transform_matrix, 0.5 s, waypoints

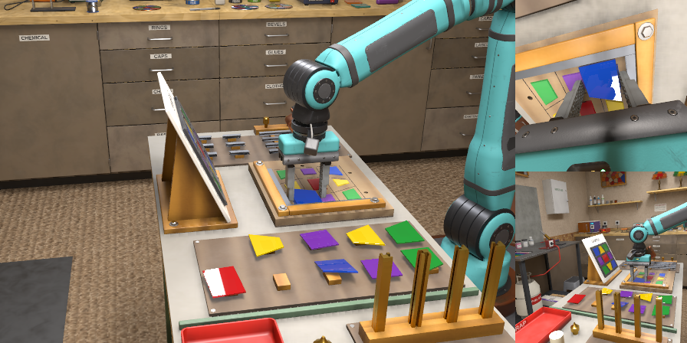R 594 11 15, 0 1 -100, 96 -27 -1, 56. Camera 1216 969 571, -43 -80 -41, -89 46 1
matrix: 0.275 0.962 -0.004 0.594 0.962 -0.275 0.005 0.011 0.004 -0.005 -1.000 0.015; gripper: 0.056

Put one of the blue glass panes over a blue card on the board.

matrix: 0.274 0.962 -0.003 0.570 0.962 -0.274 0.005 0.016 0.004 -0.004 -1.000 0.014
